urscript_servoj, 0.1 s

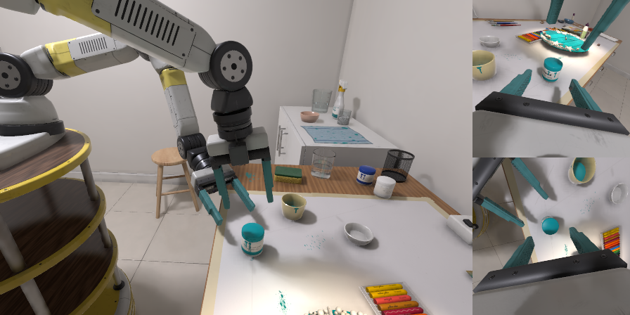R joints 16 56 35 73 132 -55 117, 770 -134 894, 19 0 -98, 98 6 19, 80. L joints 12 67 16 98 117 41 1, 741 -72 809, 56 -75 -36, -80 -60 -1, 85. Camera 762 -544 1178, -4 91 -42, 100 5 2
servoj([0.2858, 0.9709, 0.6162, 1.2822, 2.2952, -0.9639, 2.0363]) # right
rq_move(70) # right
servoj([0.2132, 1.1664, 0.2875, 1.7061, 2.0348, 0.7082, 0.0222]) # left
rq_move(57) # left

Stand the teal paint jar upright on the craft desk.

servoj([0.3217, 0.8370, 0.5878, 1.5113, 2.2148, -0.7432, 2.1717]) # right
servoj([0.2153, 1.0354, 0.2753, 1.8065, 2.0323, 0.6264, 0.0706]) # left
